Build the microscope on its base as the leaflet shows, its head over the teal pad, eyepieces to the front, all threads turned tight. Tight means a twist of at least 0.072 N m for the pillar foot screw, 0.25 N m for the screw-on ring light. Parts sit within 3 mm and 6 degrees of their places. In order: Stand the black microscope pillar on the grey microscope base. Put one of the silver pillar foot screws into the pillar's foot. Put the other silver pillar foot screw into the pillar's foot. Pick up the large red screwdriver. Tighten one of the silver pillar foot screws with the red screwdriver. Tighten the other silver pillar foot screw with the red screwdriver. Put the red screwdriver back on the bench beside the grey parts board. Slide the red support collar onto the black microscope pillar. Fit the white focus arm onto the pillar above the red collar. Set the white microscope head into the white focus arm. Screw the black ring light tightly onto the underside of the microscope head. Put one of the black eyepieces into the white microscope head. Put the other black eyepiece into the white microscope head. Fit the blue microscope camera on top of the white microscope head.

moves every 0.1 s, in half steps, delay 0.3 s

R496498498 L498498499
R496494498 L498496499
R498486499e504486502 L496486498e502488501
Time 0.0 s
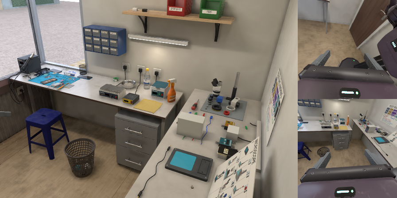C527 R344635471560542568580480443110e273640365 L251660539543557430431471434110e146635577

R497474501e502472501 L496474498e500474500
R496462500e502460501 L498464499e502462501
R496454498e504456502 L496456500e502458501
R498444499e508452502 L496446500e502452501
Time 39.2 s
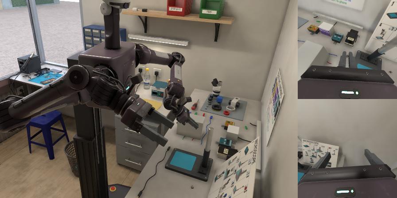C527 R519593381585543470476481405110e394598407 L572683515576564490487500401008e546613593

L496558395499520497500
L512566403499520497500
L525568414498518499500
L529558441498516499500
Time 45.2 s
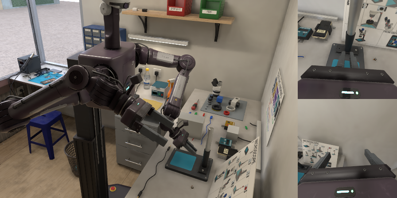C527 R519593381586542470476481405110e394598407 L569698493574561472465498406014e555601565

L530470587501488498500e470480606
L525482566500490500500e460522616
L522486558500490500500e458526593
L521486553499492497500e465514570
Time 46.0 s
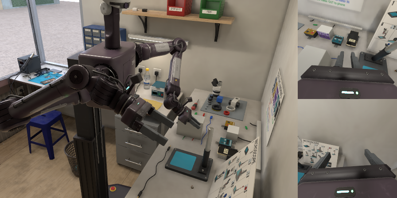C527 R519592381586542470476480405110e394598407 L580684530579560485481499402022e544589603

L554494616501478498500e419526560
L554498616500478500500e434514543
R498500499 L552504615500478500500e455502527
L548508615500476500500
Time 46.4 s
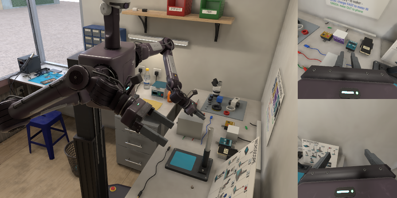C527 R519593381586542470476481405110e394598407 L591681551580560496496499400022e526594623

L543512615500476500500
L538518617502476501500
L532522619502478501500
L528526619499478502500
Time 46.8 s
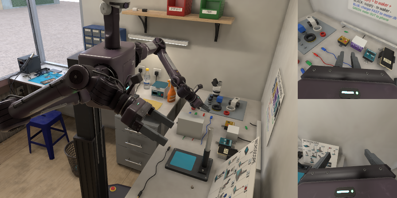C527 R519592381585542470476480405110e394597407 L603682577579560510513499401022e515596630

L522530618499478502500
L515534617500478500500
L511536617500478500500e514502494
L507540615500480500500
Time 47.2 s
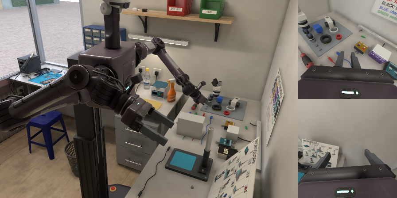C527 R519592381585542470476480405110e394597407 L611687603576561524530500405022e513596631

L505542614500480500500
L501548610501482503500
L504544591499484502500
L508536564500488500500
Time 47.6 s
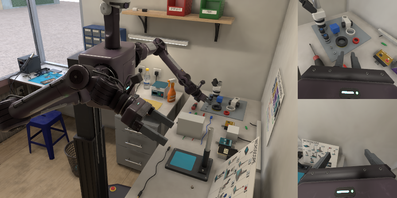C527 R519592381585542470476480405110e394598407 L615696629571561536545500411022e516597630

L509524536
L504510515500496500500
L497500505
hold
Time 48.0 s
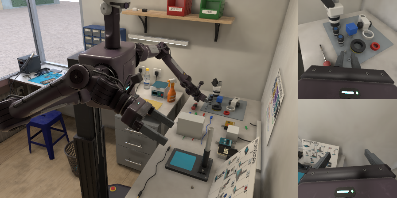C527 R519592381585542470476480405110e394598407 L617706650565562544556500417022e522603625

L498498499
hold
hold
hold
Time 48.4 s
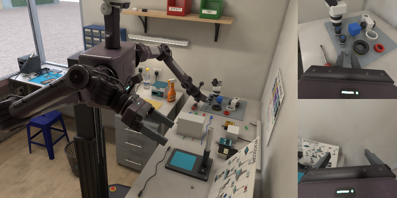C527 R519592381585542470476480405110e394598407 L618707652564562545557500418022e524604624

hold
L497496496
L496496496
hold
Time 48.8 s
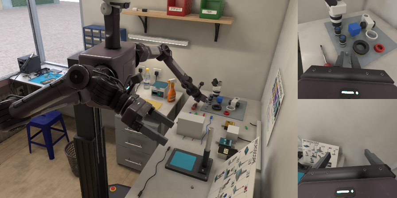C527 R519592381585542470476480405110e394598407 L618708652564562545557500418022e524604624

L498498499
hold
hold
hold
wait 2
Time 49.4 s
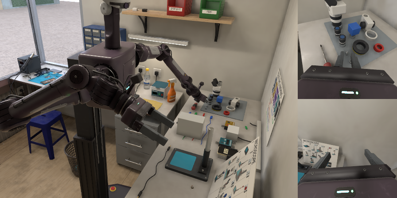C527 R519592381585542470476480405110e394598407 L618707652565562545557500418022e524604624

hold
L506516505
L514534512503500499500
L520536514
L521528517
L517520515
L511512510
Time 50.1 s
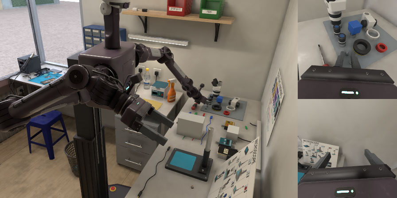C527 R519592381585542470476480405110e394598407 L620713653565561545557501418022e527608621

L504504504
hold
hold
L496498498500500500478
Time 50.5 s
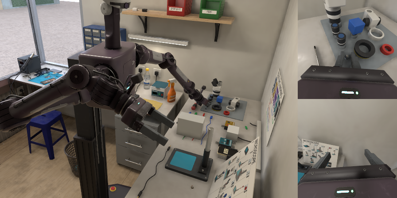C527 R519592381585542470476480405110e394598407 L624717656565561545557501418022e531616614

hold
hold
hold
hold
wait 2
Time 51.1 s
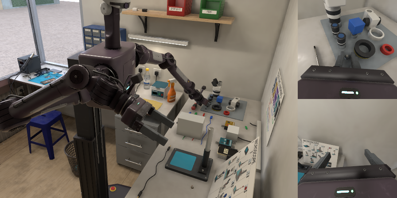C527 R519592381585542470476480405110e394598407 L624717656565561545557501418022e531615614

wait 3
L498488499
L498478499
L497472501e499476511
L496470496
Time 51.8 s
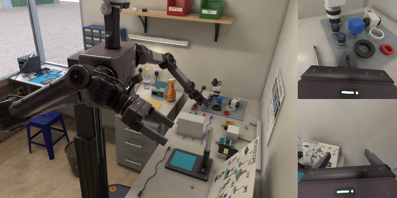C527 R519592381585542470476480405110e394598407 L624717656565561545557501418008e531615614

L493462470500506500500e478468531
L491456437501512498500
L488450411502514496500
L486452394501514498500
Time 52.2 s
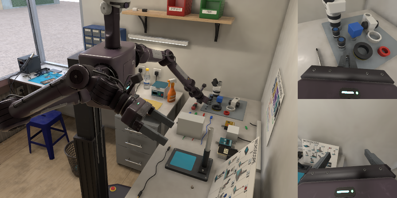C527 R519592381585542470476480405110e394598407 L624711655565561545557501418008e528608620

L483454386501514498500
L483454386499514497500
L482454388499512497500
L482458388501512498500
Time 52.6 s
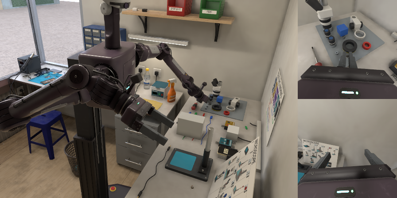C527 R519592381585542470476480405110e394598407 L621701635570560539548501412008e521601626

L480460387501514498500e505488498
L478462386500514500500e509490496
L478464384500516500500
L475470385500516500500
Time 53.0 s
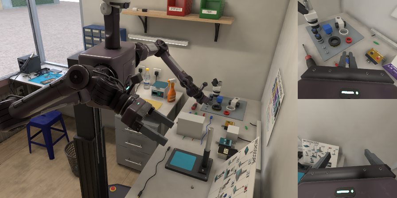C527 R519592381585542470476480405110e394598407 L616691610574559532539500408008e519598628

L475474385500518500500
L473480384500518500500
L470488385500518500500e539506470
L468492381500520500500e543508468
